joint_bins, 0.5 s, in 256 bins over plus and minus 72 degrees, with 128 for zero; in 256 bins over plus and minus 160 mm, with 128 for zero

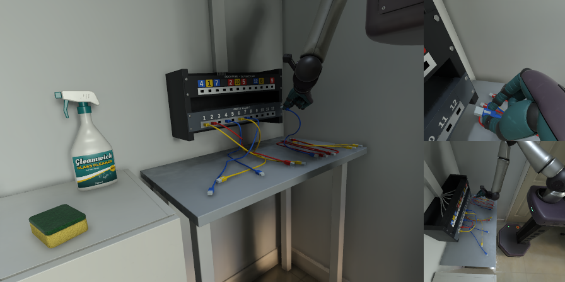R joints 35 69 25 113 30 -68 38, 552 -174 959, 74 0 -67, 2 -100 1, 1, tips 17 36 124, 16 59 126, 7 45 63, -10 43 56, -22 42 51. Torso joints 871. Base. Camera -43 588 1031, 82 -53 -20, -56 -83 -8

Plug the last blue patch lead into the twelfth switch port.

122 128 132 110 164 139 96 0 127 121 131 127 135 131 128 128 128 128 128 128 128 128 128 128 128 128 128
